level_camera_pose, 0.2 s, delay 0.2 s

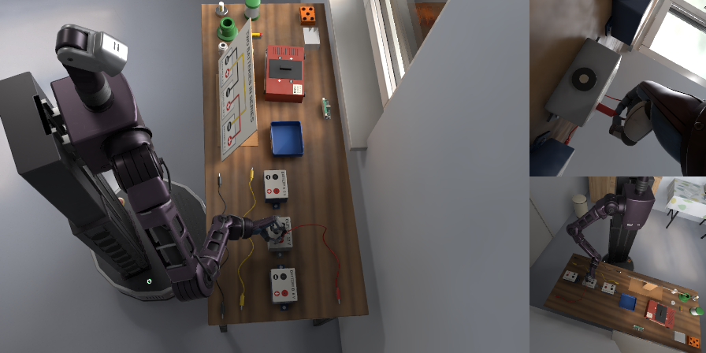R 156 1419 371, 79 30 -54, 58 -4 82, 0, tips 13 31 89, 16 44 91, 5 38 53, -9 36 47, -18 35 42. Base. Camera 1503, 6 92 38, 100 -7 0
R539855343579530446558496582000t500500500i500500500m500500500r500500500l500500500 B500500500

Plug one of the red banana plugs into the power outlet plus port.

R539854343579530446558496582000t503509495i502492493m500500501r500500501l500499502
